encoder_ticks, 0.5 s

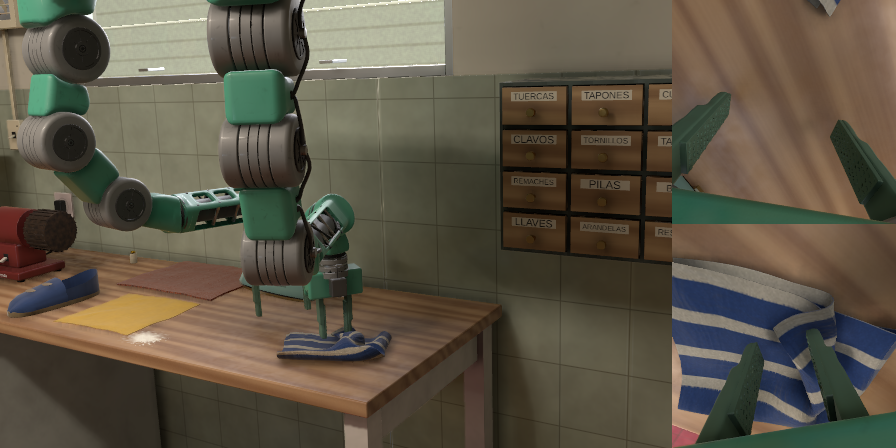R joints -28 -4 6 90 143 112 115, 364 -45 23, 0 0 -100, 83 -56 0, 42. L joints -7 -14 40 61 152 112 26, 420 150 34, -8 -13 -99, -83 56 -1, 100. Torso joints 509. Base. Camera -844 -1056 579, 76 62 -20, 63 -78 -5
1732,2003,2117,3069,3679,3321,3358,42,1969,1894,2506,2741,3775,3317,2349,100,509,0,0,2048

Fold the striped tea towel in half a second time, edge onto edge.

1732,2008,2109,3055,3693,3294,3371,42,1969,1894,2506,2741,3775,3317,2348,100,509,0,0,2048
